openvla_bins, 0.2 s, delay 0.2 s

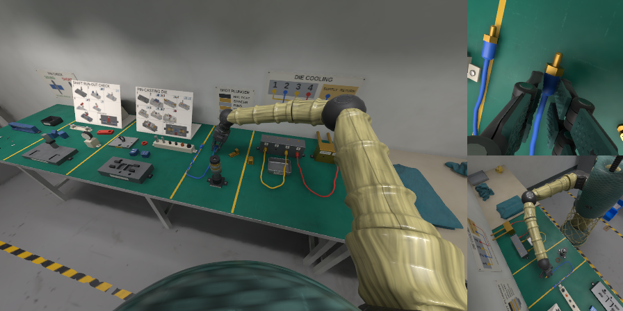R -106 -51 978, -34 60 72, 91 40 9, 15. Base. Camera 673, 0 -73 -68

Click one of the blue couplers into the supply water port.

130 118 87 148 140 122 1 128 128 128
